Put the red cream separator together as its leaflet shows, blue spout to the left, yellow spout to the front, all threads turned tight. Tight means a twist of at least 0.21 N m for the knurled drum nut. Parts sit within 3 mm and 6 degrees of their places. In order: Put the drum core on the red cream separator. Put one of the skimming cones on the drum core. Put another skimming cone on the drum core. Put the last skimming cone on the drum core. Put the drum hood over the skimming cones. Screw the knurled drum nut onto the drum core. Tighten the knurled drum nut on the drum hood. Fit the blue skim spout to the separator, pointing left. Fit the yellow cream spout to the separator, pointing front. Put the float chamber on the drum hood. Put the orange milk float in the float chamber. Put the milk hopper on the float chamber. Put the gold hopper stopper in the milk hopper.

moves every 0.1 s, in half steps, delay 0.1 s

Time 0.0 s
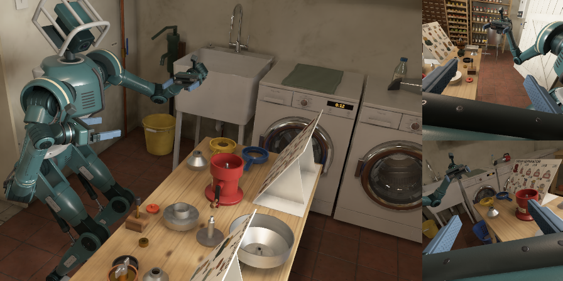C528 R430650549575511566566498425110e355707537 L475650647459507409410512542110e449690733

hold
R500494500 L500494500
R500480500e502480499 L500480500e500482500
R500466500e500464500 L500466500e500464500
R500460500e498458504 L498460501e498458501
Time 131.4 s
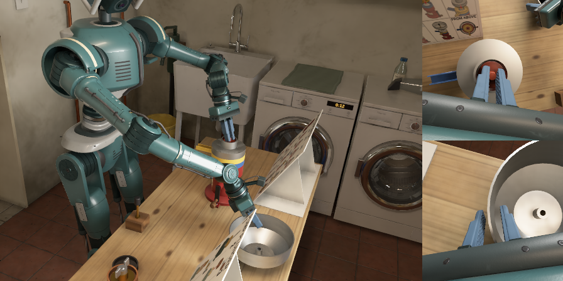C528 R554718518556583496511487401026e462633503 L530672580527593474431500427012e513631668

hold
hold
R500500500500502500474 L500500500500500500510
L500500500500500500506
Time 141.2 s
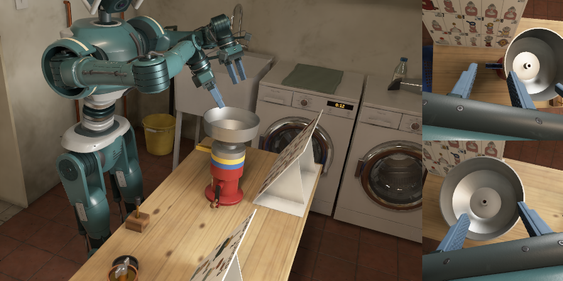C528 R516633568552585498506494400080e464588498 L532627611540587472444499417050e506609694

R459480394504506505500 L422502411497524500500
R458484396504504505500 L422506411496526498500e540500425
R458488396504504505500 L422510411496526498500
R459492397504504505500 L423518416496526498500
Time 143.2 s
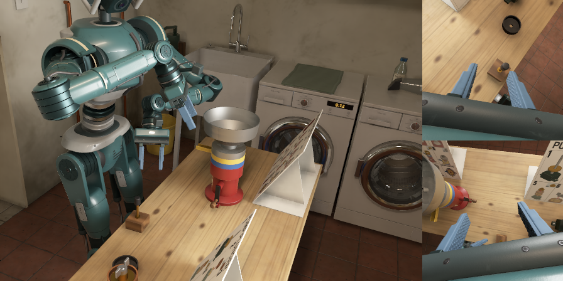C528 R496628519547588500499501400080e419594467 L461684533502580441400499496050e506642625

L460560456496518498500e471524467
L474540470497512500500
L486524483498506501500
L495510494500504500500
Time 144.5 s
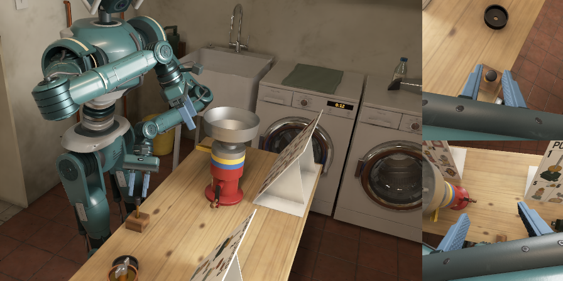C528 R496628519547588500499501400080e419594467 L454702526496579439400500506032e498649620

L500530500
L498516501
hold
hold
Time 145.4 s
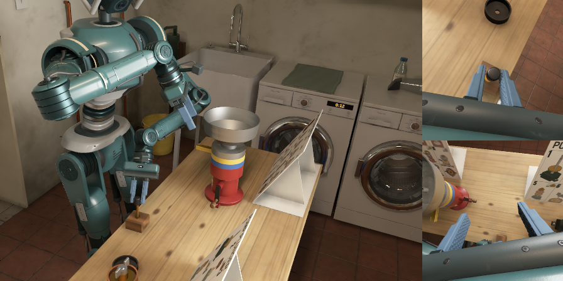C528 R496628519547588500499501400080e419594467 L454707526496579439400500506019e497651621

hold
L500500500500500500493
L500500500500500500504
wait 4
L500472500e509486495
L501442502500498500500e518474493
L505416503500494500500e524466491
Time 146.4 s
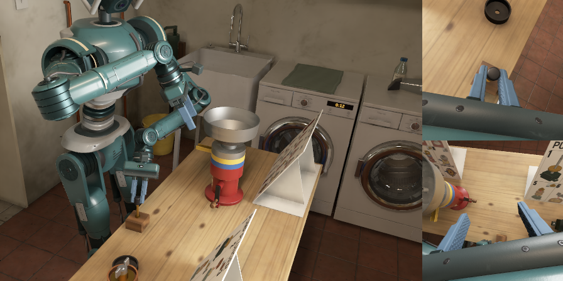C528 R496628519547588500499501400080e419594467 L454703525496579439400500506019e499649620

L509402505500490500500e523464490
R500500500 L512394506500486500500e521462488
L513390507500484500500
L515390509500482500500
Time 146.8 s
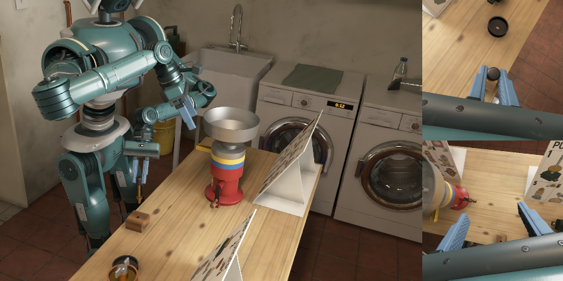C528 R496628519547588500499501400080e419594467 L456682527501579439400500498019e503641618

L515390509500482500500
L513390507500482500500
L516390508500482500500
L515392509500482500500
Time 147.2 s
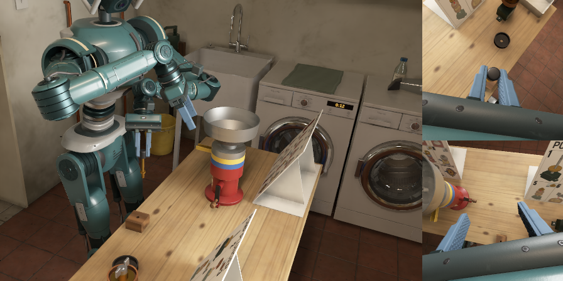C528 R496628519547588500499501400080e419594467 L459658529509579439401500485019e506632613

L519392511502482499500
L525394516502482499500e511434478
L536400523500480500500e523414497
L550410534500478500500e529418518
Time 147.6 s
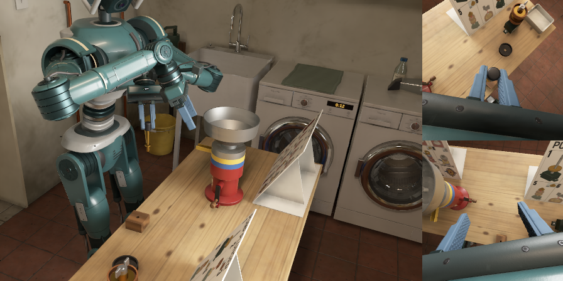C528 R496628519547588500499501400080e419594467 L464635532517579441404500472019e508617609

L563424544500478500500e536424543
L576446554500478500500e539430569
L585464562500480500500e540444586
L591482566500480500500
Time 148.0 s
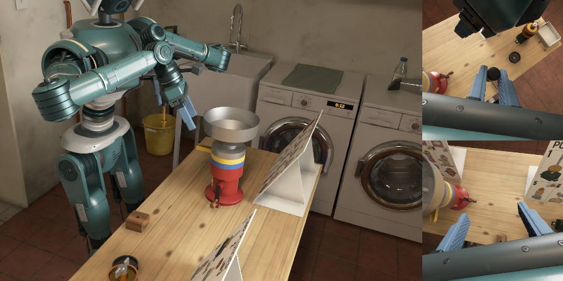C528 R496628519547588500499501400080e419593467 L479620542526579445410499457019e516603622

L591496566500482500500
L592500565500482500500
L591508566502482499500
L589518567502482499500
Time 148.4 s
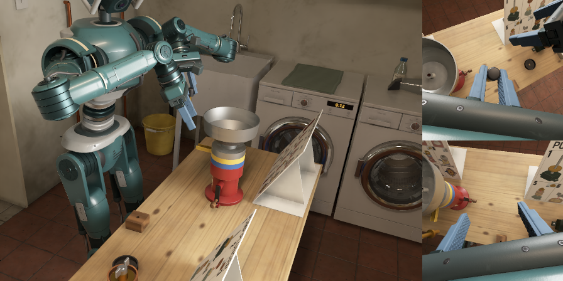C528 R496628519547588500499501400080e419594467 L498620556533579448416499445019e521605643

L588528566500482500500
L585542562500482500500
L580550559500482500500
L578554556500482500500
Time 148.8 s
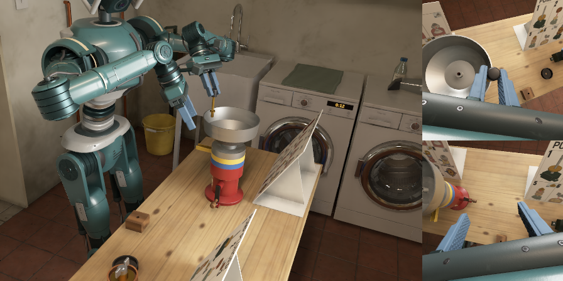C528 R496628519547588500499501400080e419594467 L516627570540579453424500435019e519612662

L569556552502484499500
L550554537502488499500
L526546520500494500500
L509528508
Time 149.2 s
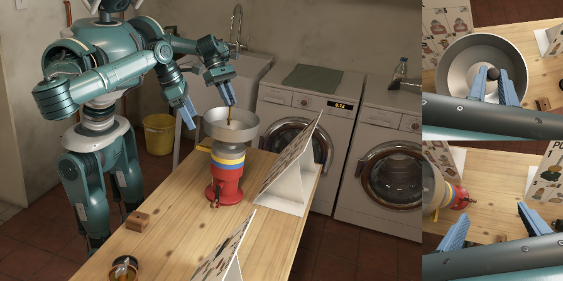C528 R496628519547588500499501400080e419594467 L529638579544579458431500427019e516618673

hold
hold
hold
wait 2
L502518499
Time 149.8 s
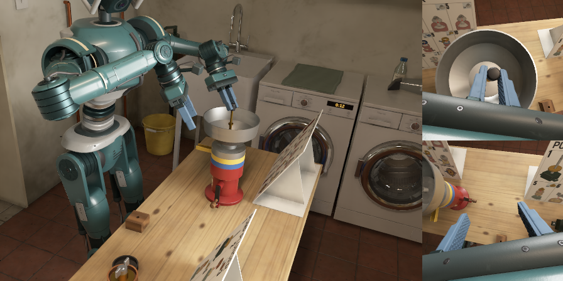C528 R496628519547588500499501400080e419594467 L529641580544579458431500427019e515619674

L500538497
L502546499
L500538500
L500522500
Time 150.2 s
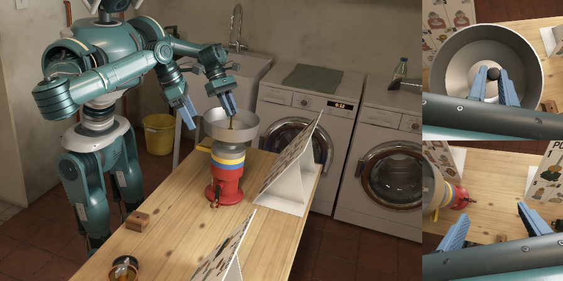C528 R496628519547588500499501400080e419594467 L530648580544579458431500427019e514623675

hold
hold
hold
L500504500501500502515
hold
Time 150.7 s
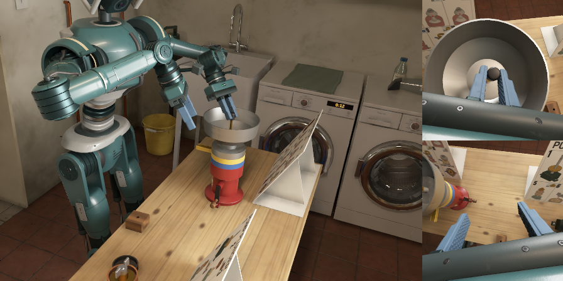C528 R496628519547588500499501400080e419594467 L530649580545579458431500427019e514623675

L500502500
hold
hold
hold
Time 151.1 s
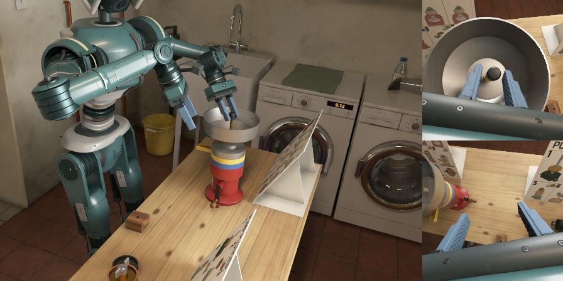C528 R496628519547588500499501400080e419594467 L530650580544579458431500427034e514623675

L501476504500500500540
L501456514500498500540
L502458544502492503540
L504472576505486506535
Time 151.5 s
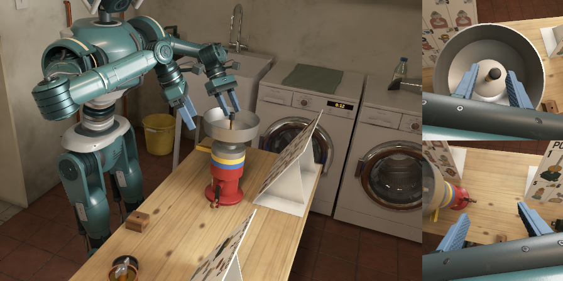C528 R496628519547588500499501400080e419594467 L530643584545580460433500426054e514620677

L505486596507484509500e471470576
L505498603507484509500
L505504603507482509500
L505506603507482509500
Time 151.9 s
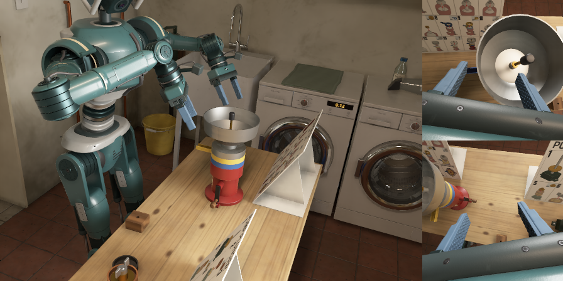C528 R496628519547588500499501400080e419594467 L531642605544585469443500418080e505614694

L505504596507484509500
L505504583506486508500
L503502562505490506500
L502502542504494505500
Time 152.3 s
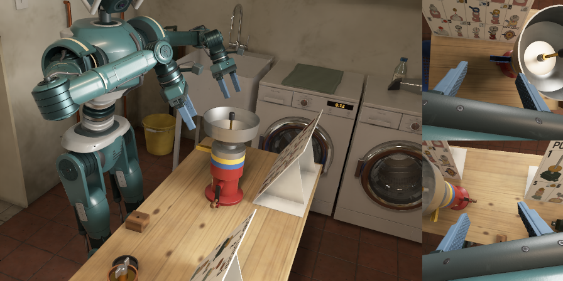C528 R496628519547588500499501400080e419594467 L532642623541588477451500413080e495610707

L502502522501496502500
hold
hold
hold
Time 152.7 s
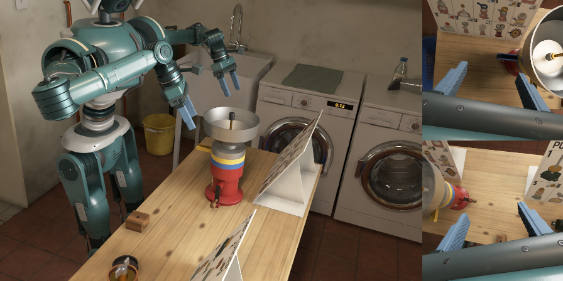C528 R496628519547588500499501400080e419594467 L532643626541588478453500412080e492609709

hold
hold
hold
hold
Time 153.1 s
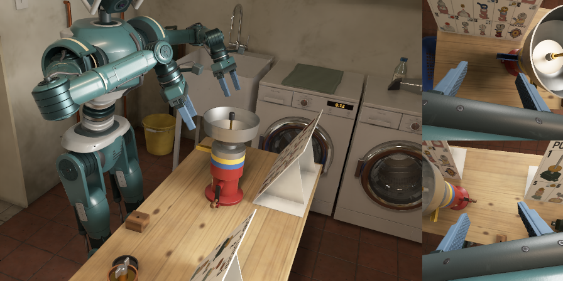C528 R496628519547588500499501400080e419594467 L532643625541588478453501412080e493609709

hold
hold
hold
hold
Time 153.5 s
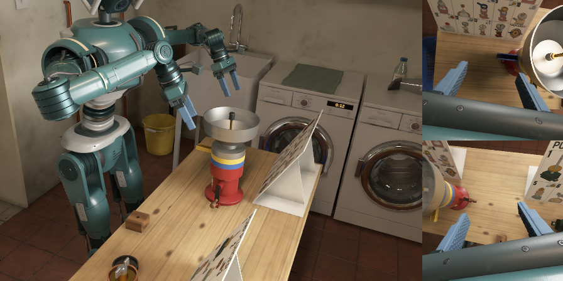C528 R496628519547588500499501400080e419594467 L532643625541588478453501412080e493609709

done
